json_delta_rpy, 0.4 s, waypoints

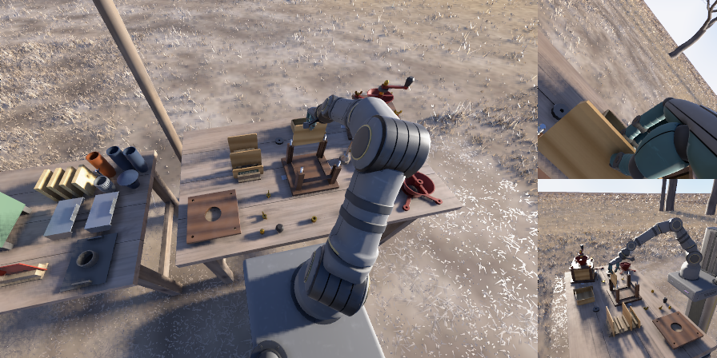R 605 -145 992, 14 -5 -99, 99 -2 14, 2, tips 12 32 104, 18 46 105, 5 47 105. Base. Head -11 54. Camera 11 144 1526, 57 -12 -81, -20 -98 0

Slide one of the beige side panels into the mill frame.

{"arm": {"position": {"x": -0.2, "y": -1.1, "z": -72.1}, "rotation": {"roll": 0.0, "pitch": 0.1, "yaw": 0.0}, "grip": 0.00, "thumb": {"thumb_x": 1.5, "thumb_y": 9.4, "thumb_z": -3.1}, "index": {"index_x": -0.6, "index_y": -4.6, "index_z": -1.6}, "middle": {"middle_x": -0.9, "middle_y": -3.2, "middle_z": -1.9}}, "base": {"forward": 0.2, "left": 0.0, "turn_left": 0.0}, "head": {"pan": 0.0, "tilt": -0.2}}
